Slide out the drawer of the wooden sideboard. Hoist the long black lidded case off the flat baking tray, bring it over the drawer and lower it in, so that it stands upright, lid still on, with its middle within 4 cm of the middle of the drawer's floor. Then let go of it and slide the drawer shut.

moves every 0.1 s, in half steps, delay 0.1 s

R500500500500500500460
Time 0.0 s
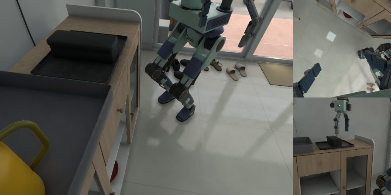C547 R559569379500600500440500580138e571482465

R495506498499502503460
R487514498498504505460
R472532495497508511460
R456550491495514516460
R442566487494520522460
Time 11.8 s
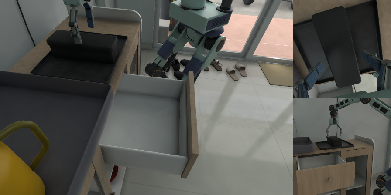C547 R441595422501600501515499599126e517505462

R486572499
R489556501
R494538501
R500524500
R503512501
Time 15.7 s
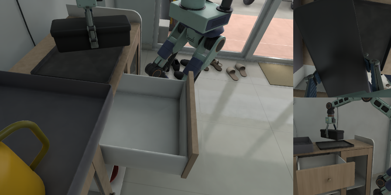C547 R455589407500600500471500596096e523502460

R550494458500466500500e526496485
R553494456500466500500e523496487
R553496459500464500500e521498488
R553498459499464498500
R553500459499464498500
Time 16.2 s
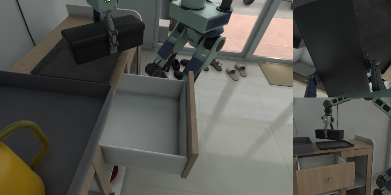C547 R469588395500600501440499580096e530501456

R552498457500466500500
R553498456500466500500
R552498457500466500500
R550498458500464500500
R553500459499464498500
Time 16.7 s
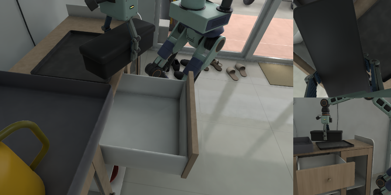C547 R483588383500600501417499555096e535502452

R553504459499466498500
R552508457498466501500
R548516459498464501500
R544528464500466500500
R536552470499480498500
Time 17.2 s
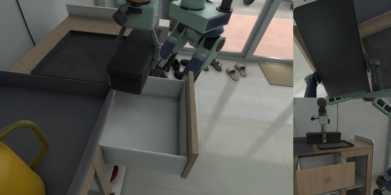C547 R497591371499600500403499523096e539506447

R529572474
R515590487
R505600493
R499602498
R497604502
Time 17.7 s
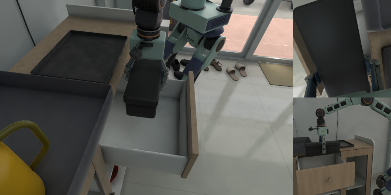C547 R503612365500600500401500514096e539515441

R496600500
R497602502
R496604500
R496598500
R496586500
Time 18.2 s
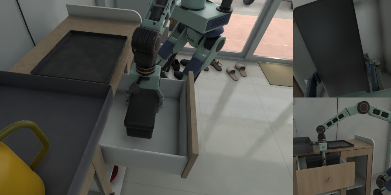C547 R502644365500600500401500514096e535534435

R496570500
R497550502
R498532501
R500518500
R500514500
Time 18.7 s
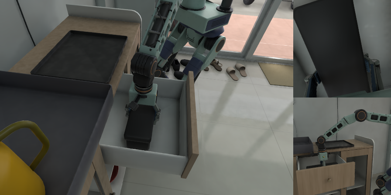C547 R502659366500600500401500514096e534543433

R500506500
hold
hold
R500502500500500500519
hold
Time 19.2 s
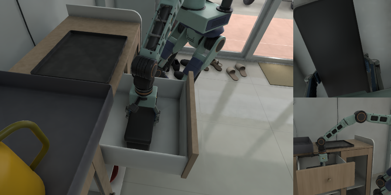C547 R502661366500600500401500514096e534545433

hold
hold
hold
hold
R500494500
R500484500
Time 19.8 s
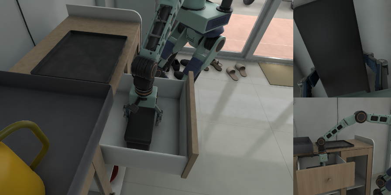C547 R502662366500600500401500514116e534544433

R500462500
R500438500
R503416501501500502500e520438507
R507402501501500506500
R512398498502498512500
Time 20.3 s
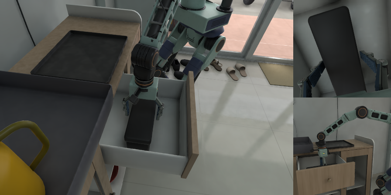C547 R502649366499600500401499514116e536535434

R515396498504498519500
R524398498506500522500
R530404497506502522500
R547418494503500521460
R567438492503500521460
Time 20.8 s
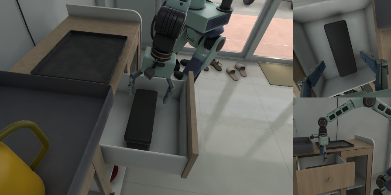C547 R507621365482598503403482514116e551515437

R585460489504500523460
R596484487506500522500
R602496486505500520500
R605500487503500521460
R601500487504500523460
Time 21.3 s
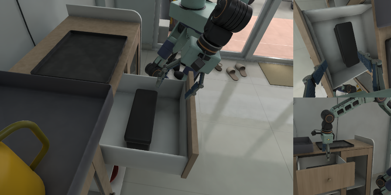C547 R531611362463593506408463513096e573512437

R605502487504498523460
R596512487503498521460
R585528489503500517460
R561552491502500512461
R536574496
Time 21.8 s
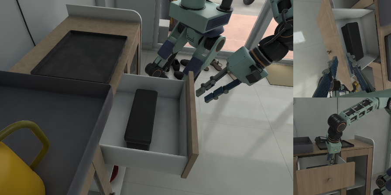C547 R557614358445583508418444511025e594525435

R513582499
R489576501
R476556502
R474534503
R483514503
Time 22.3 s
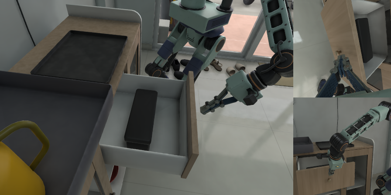C547 R560633358443582508419442510000e596538432

R492504502
R497500499
hold
hold
R492498502
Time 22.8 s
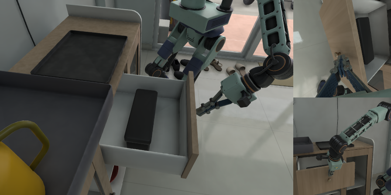C547 R557635358443582508419442511000e595538431

R483498503500502500500
R468498504
R455498505
R433498508498500501500
R412498511
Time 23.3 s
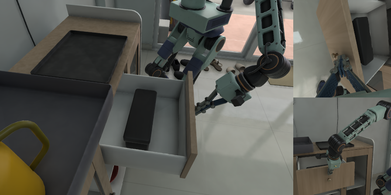C547 R552634359444582508419443511000e593536431

R398498511
R392498512
R388498513
R390498512e456494495
R390498512e456498495
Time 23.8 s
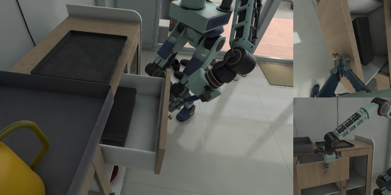C547 R524634363444582508418443512000e580530430

R390498512
R388498513
R392498512
R398498511
R409498510
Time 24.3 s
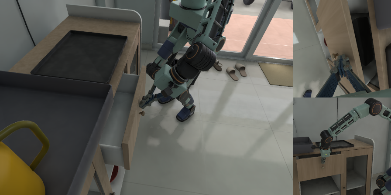C547 R497634367444582508418443512000e566530429

R424498508
R441498506
R458498503
R469498502
R475498500
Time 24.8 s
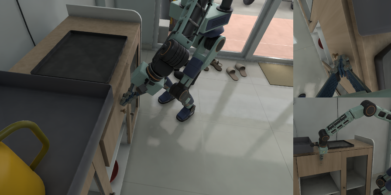C547 R483634369444582508419443512000e558532429

R479498500
hold
hold
R501496497
R514494497
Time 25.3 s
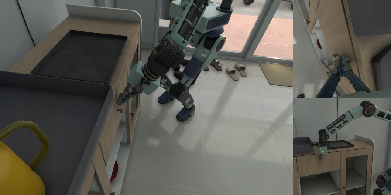C547 R480634369444582508419443511000e557532429

R544492493
R572488489500500500540
R585476489500500500540
R590466488500500500540
R590456488500500500540
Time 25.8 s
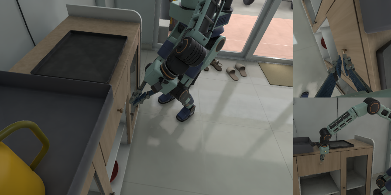C547 R496630366443582507419442512014e566528430

R588452489502500499540
R577454491502502499540
R569460491500502500540
R547472494500500500540
R529484498502500499540
